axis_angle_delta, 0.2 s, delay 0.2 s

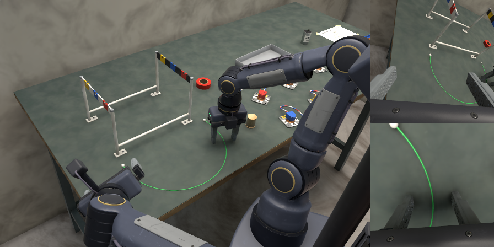R 282 -335 12, 0 0 -100, -84 -54 0, 59. L 451 75 192, 42 -73 -54, -63 -66 41, 110. Camera 167 482 778, 22 -72 -66, -95 -32 4

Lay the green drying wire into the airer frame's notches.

right position: 0.0 0.0 -0.4; rotation: -0.92 -0.19 -0.33 0.3; gripper: 5.3
left position: 0.0 0.0 0.0; rotation: 0.69 0.73 0.02 0.1
